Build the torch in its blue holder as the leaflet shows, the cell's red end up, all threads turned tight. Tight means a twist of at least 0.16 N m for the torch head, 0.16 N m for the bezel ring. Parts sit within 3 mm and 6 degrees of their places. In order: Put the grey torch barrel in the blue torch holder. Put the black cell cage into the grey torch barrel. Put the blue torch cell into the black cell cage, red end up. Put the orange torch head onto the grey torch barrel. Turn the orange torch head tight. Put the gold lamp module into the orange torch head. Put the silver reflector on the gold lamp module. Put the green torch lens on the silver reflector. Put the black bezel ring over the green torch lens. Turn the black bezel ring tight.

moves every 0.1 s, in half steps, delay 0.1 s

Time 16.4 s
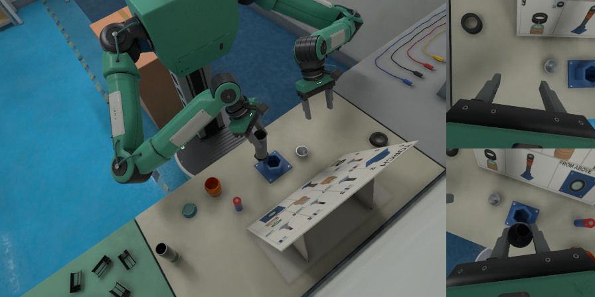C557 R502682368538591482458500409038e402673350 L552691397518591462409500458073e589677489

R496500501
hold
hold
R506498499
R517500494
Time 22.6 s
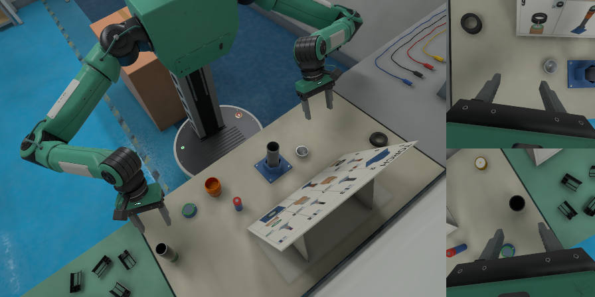C557 R424684305509592463403500478065e337657362 L551691397518591462409500458073e589677489

hold
R498498502
hold
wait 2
R503498504
hold
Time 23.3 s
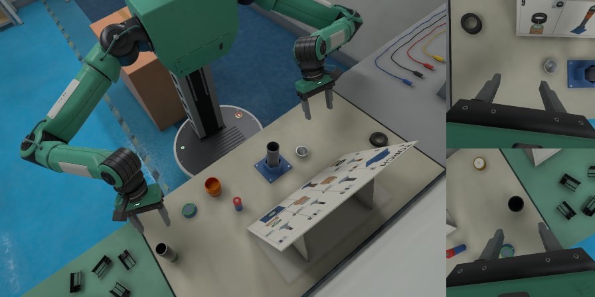C557 R424684305508592463402500478065e337657362 L551691397518591462409500458073e589677489

hold
hold
R503502495500500500497
R505508485
R510516469500500500495
R512520461500500498494
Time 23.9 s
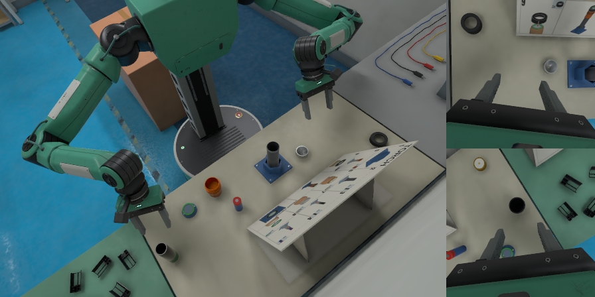C557 R425685303508593463402500478059e339658361 L551691397518591462409500458073e589677489

R512520457
R508518462
R506512470
R506508478
R502506487
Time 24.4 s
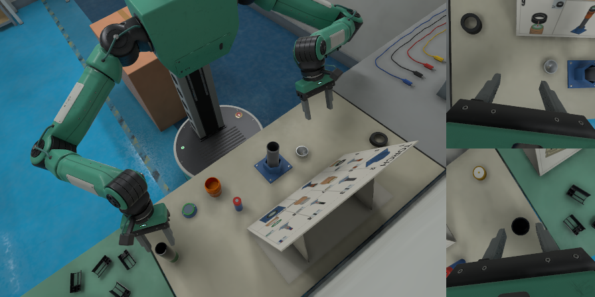C557 R428690293509593463402501478056e344661359 L551691397518591462409500458073e589677489

R501504496498500500497
R500502500498500500497
hold
hold
hold
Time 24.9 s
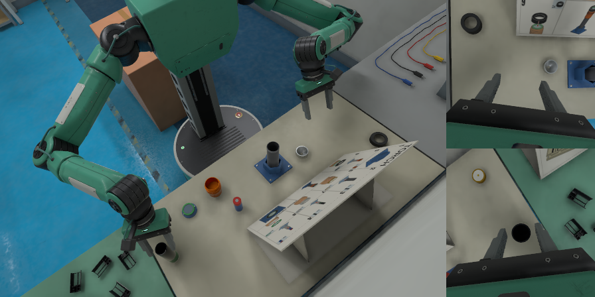C557 R428692291509592463402500478053e345661358 L552691397518591462409500458073e589677489

hold
hold
R501496504500500500472
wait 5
R498484502
R501470504
